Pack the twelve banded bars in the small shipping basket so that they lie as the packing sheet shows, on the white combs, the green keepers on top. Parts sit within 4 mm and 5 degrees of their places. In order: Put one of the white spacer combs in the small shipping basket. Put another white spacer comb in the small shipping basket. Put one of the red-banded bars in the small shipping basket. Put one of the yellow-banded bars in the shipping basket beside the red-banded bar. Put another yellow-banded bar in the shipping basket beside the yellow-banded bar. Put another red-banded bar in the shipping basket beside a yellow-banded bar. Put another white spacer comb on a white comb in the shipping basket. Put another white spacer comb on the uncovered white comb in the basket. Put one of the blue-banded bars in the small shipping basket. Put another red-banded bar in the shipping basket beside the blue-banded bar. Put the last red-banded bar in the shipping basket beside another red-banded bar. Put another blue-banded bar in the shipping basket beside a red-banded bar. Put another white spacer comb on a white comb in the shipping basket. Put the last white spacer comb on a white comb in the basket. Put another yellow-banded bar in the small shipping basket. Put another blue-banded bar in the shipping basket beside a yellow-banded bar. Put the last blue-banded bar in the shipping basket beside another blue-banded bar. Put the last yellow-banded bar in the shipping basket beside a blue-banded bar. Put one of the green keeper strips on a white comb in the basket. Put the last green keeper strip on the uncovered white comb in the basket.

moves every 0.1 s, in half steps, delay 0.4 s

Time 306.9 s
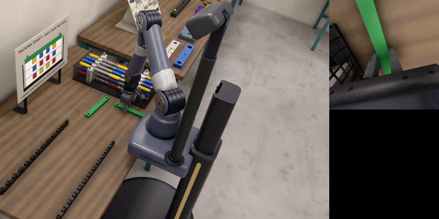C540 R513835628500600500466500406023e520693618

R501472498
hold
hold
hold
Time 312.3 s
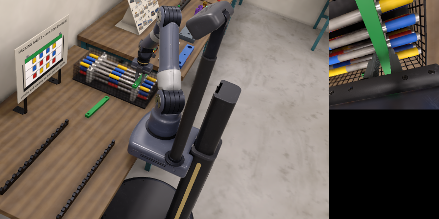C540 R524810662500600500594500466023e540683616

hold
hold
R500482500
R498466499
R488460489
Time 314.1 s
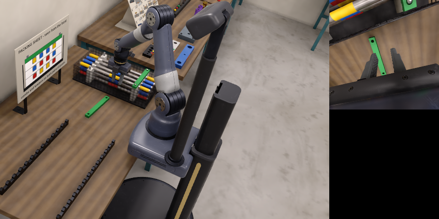C540 R493799636500600500592500461031e528675597

R455500463
R473498479
R488498489
hold
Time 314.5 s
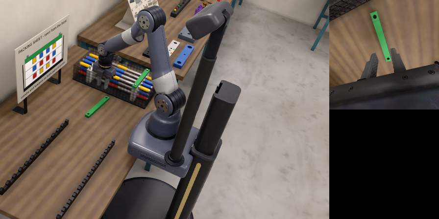C540 R476800622501600501590500457031e519676591

hold
hold
hold
R507518497500502500509
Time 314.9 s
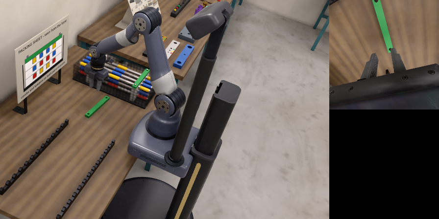C540 R469799617500600500590500457031e516677588

R512542496
R512572496
R511594498500498500500
R510600497
R506590499
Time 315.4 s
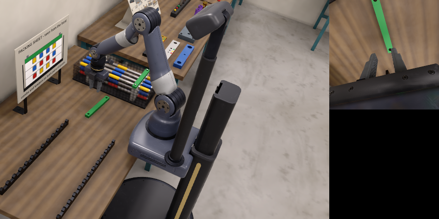C540 R470802616500600500590500456038e516678589

R503576500
R501560498
R501544498
R501532498
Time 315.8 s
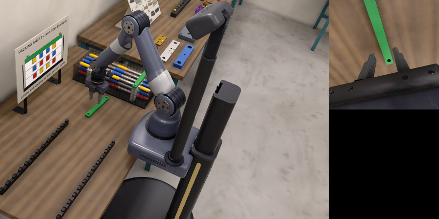C540 R471822616501600500590499457040e505687595

R502516501
R502504501
hold
hold
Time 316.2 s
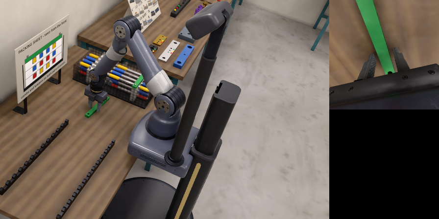C540 R471834616500600500590500457040e498697600

hold
R500498500500500500460
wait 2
R503500500
hold
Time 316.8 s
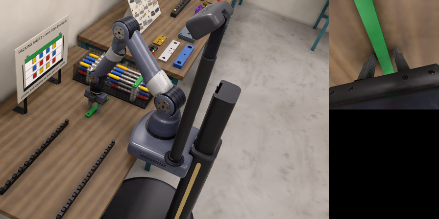C540 R471836616500600500590500457040e496698601

hold
R503496500
R501482498
R500462500
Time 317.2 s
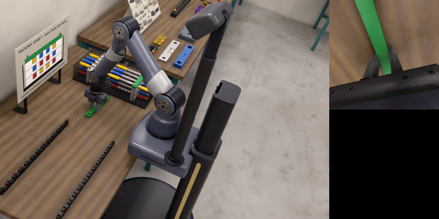C540 R471836616500600500590500457023e496698601

R500436500
R502422501
R503434500
R503460500
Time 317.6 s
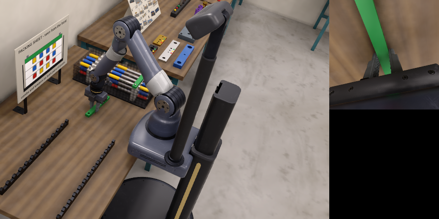C540 R471833616500600500590500457023e497697600

R500482500
R500494500
hold
hold
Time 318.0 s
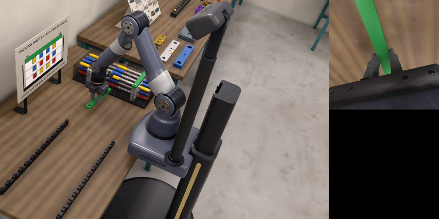C540 R472820616500600500590500457023e505687595

R502482501
R502460501
R503430507
R502408514500498500500
R502400528500496500500
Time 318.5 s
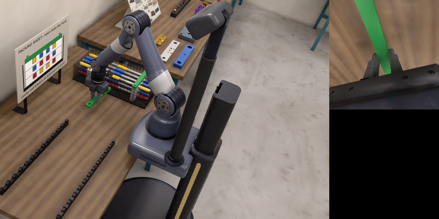C540 R471818616500600500590500457023e506686595

R502406543500496500500
R503418561500496500500
R505432577500496500500
R504450591500496500500
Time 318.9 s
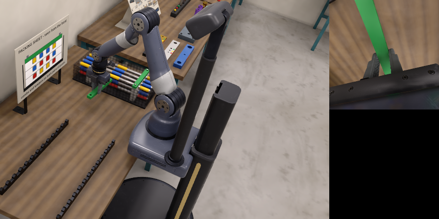C540 R471802618500600500591500458023e515679590

R504470598500494500500
R505486604
R506494607501496498500
R504498606503496500500
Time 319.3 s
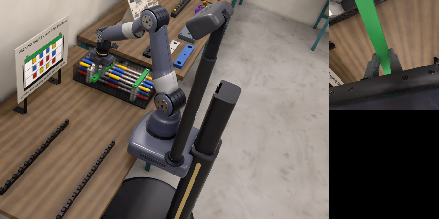C540 R472785632500600500592500460023e523675590

R505500604502496501500
R505500597502496501500
R505500587
R503498561
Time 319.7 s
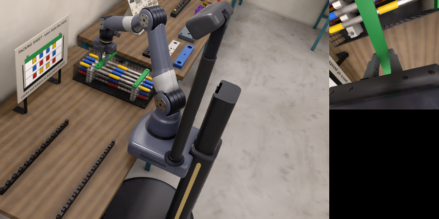C540 R473782655500600499593499464023e522680601

R504498537
R501498516
hold
hold
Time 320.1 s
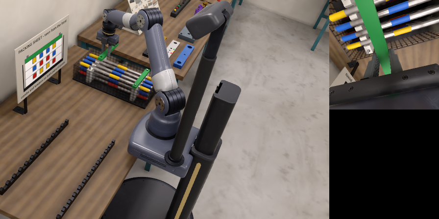C540 R473783675500600500594500466023e520688613

hold
R501498498500498500500
R498498499
R485504507
R467512516
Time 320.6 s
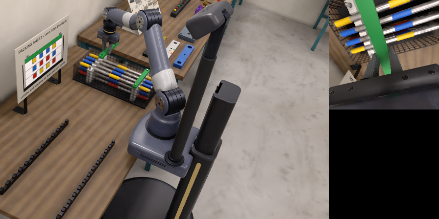C540 R473783678500600500594500465023e519691616

R444532527
R435552533
R450568526
R474568513502502501500
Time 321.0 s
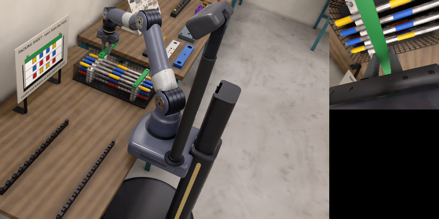C540 R472783679500600500594500466023e518692616

R490558503
R498544499
R501536498
R503532500
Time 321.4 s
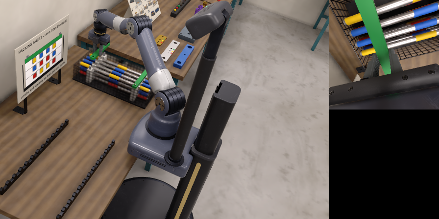C540 R460794685501600499594499466023e510706623

R503530500
R501526498
R501516498
hold
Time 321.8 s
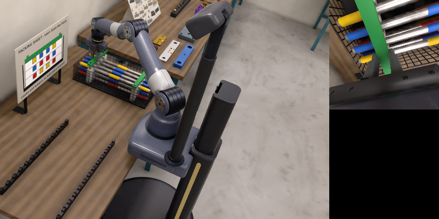C540 R459805685500600500594500466023e507711626

hold
R503500500500500500515
R503500500500500500508
hold
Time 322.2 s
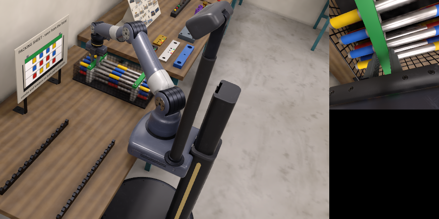C540 R459810686500600500594500466023e506714627

R501496498
hold
hold
hold
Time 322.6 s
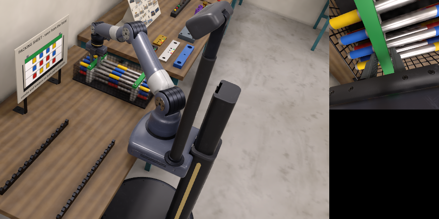C540 R459811686500600500594500465031e506714627

hold
hold
R502498497
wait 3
R503478500500500500540
R503456500500500500540
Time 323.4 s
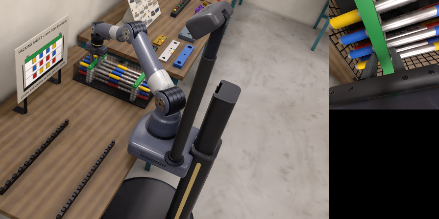C540 R459810686500600500594500465031e506714627

R502426497500500500540
R506404492500500500540
R513392485500500500540
R522400472500500500540
R538420453500500500540
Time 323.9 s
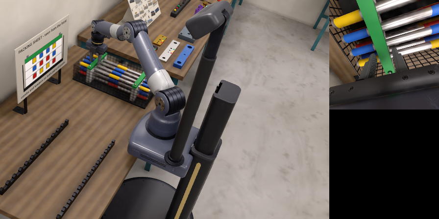C540 R459806686500600500594500465041e507712626

R551446438500500500533
R556470431
R556488431498500499500
R542498447
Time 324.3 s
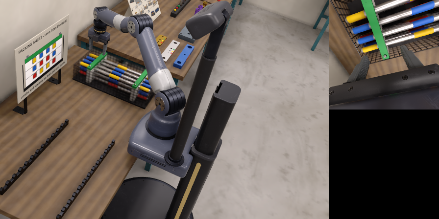C540 R461785682500600500594500465077e512700620

R527500468
R513500485
hold
hold
